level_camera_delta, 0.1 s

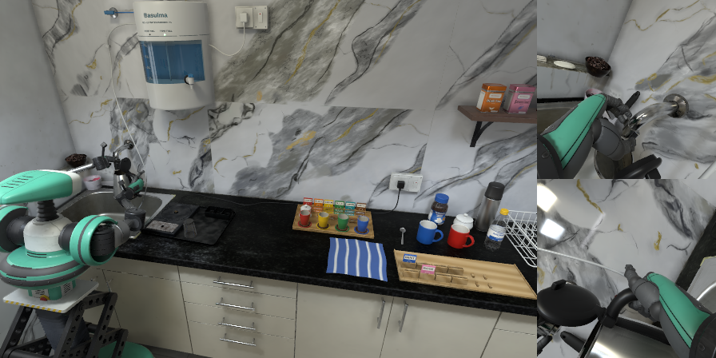R -838 858 1777, -50 -16 85, 87 -3 50, 0, tips 54 100 78, 22 36 62, 5 39 54, -12 39 53, -29 45 64. L -928 755 1777, 39 43 81, 90 -1 -43, 35, tips 12 -23 123, 24 -74 126, 5 -72 126, -10 -42 58, -22 -41 52. Base. Camera 1010, 0 45 89, 100 1 0

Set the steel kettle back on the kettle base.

R500495498500500503500t500500500i501503498m500503499r500502498l500500500 L501497498501500501524t504515501i499493499m502487499r500501506l500501505 B500500500
